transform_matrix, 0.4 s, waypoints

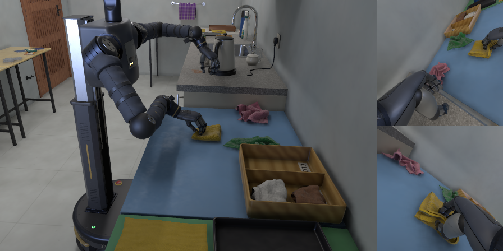R 441 -44 19, 38 3 -93, 93 1 38, 5, tips 17 42 121, 21 62 125, 4 62 125, -13 59 122, -28 60 109. L 447 301 213, -1 0 -100, -86 51 1, 36, tips 14 -21 124, 21 -72 125, 4 -72 125, -13 -73 122, -28 -75 109. Base. Camera 558 -1333 670, -11 89 -43, 99 14 2
right matrix: -0.019 0.926 0.377 0.441 0.999 0.007 0.034 -0.044 0.029 0.378 -0.925 0.019; gripper: 0.005; thumb: 0.017 0.042 0.121; index: 0.021 0.062 0.125; middle: 0.004 0.062 0.125; ring: -0.013 0.059 0.122; little: -0.028 0.060 0.109
left matrix: -0.508 -0.862 -0.007 0.447 -0.862 0.508 -0.001 0.301 0.004 0.006 -1.000 0.213; gripper: 0.036; thumb: 0.014 -0.021 0.124; index: 0.021 -0.072 0.125; middle: 0.004 -0.072 0.125; ring: -0.013 -0.073 0.122; little: -0.028 -0.075 0.109
base: 0.000 0.000 0.000

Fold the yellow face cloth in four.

right matrix: -0.020 0.930 0.366 0.441 0.999 0.007 0.038 -0.044 0.032 0.367 -0.930 0.027; gripper: 0.000; thumb: 0.018 0.053 0.117; index: 0.020 0.051 0.122; middle: 0.004 0.056 0.123; ring: -0.012 0.056 0.121; little: -0.028 0.059 0.109
left matrix: -0.514 -0.858 -0.008 0.448 -0.858 0.514 0.001 0.301 0.003 0.007 -1.000 0.213; gripper: 0.037; thumb: 0.015 -0.021 0.124
base: 0.000 0.000 -0.001
